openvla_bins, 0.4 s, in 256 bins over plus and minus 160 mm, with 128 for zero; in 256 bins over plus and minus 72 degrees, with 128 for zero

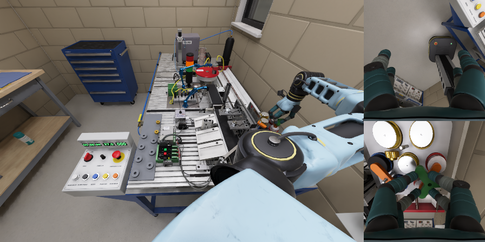R 506 -10 646, 0 70 72, 100 -3 3, 15, tips 18 -18 130, 19 14 130, -19 16 131, -19 -14 130. L -445 235 145, 0 70 72, 70 -51 50, 112, tips 19 66 131, 19 -66 131, -19 -66 131, -19 66 131. Base. Head -46 46. Camera 572, 0 -70 -72

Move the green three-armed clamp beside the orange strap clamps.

128 133 133 128 128 128 0 128 128 128 128 128 128 128 128 128 128 128 128 128 128 128 128 128 128 255 128 128 128 128 128 128 128 128 128 128 128 128 128 128 128 128 128
